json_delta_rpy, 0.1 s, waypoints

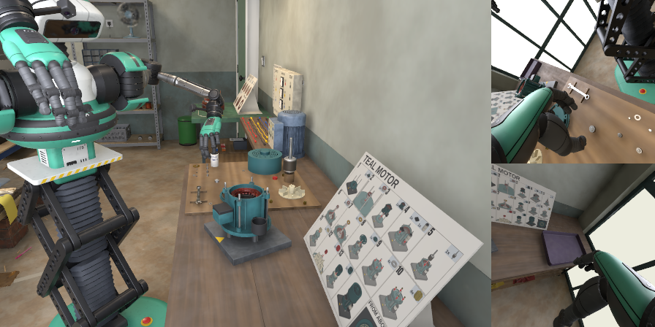R 461 -212 424, 0 0 -100, 100 0 0, 96, tips 15 -12 123, 21 106 124, 4 106 125, -13 107 122, -28 104 102. L 203 430 127, 15 4 -99, -33 94 -2, 50, tips 15 -15 124, 24 -79 125, 6 -79 126, -10 -40 66, -21 -39 60. Base. Camera 1041 -469 539, -56 75 -35, 80 60 0

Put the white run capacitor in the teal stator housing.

{"right": {"position": {"x": -0.4, "y": -0.4, "z": 1.0}, "rotation": {"roll": 0.0, "pitch": -0.1, "yaw": 0.1}}, "left": {"position": {"x": -32.8, "y": 45.1, "z": -7.1}, "rotation": {"roll": 0.8, "pitch": 0.0, "yaw": -5.8}, "thumb": {"thumb_x": -0.2, "thumb_y": 0.7, "thumb_z": 0.0}, "index": {"index_x": 0.0, "index_y": 0.3, "index_z": 0.0}, "middle": {"middle_x": 0.0, "middle_y": 0.8, "middle_z": 0.0}, "ring": {"ring_x": -0.1, "ring_y": 0.0, "ring_z": -0.2}, "little": {"little_x": 0.0, "little_y": -0.5, "little_z": -0.2}}, "base": {"forward": -0.1, "left": 0.0, "turn_left": 0.0}}
